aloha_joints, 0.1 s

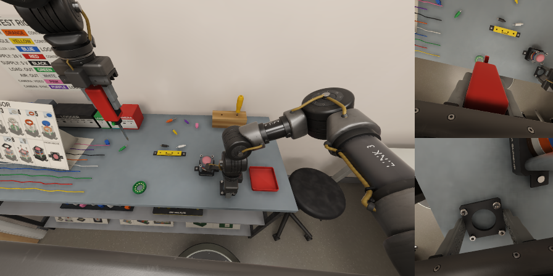R joints 84 5 -117 105 -65 -13 -84, 406 -60 872, 0 0 -100, 100 5 0, 64. L joints 145 36 -131 114 -71 37 -20, 459 311 1247, -1 0 -100, 4 -100 0, 42. Torso joints 827. Base. Camera 127 6 1519, 64 5 -76, 7 -100 0
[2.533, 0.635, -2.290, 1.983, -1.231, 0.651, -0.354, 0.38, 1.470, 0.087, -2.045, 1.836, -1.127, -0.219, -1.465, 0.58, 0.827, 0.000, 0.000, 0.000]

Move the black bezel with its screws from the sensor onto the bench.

[2.534, 0.633, -2.289, 1.980, -1.232, 0.654, -0.356, 0.29, 1.467, 0.089, -2.047, 1.833, -1.124, -0.222, -1.470, 0.68, 0.827, 0.000, 0.000, 0.001]
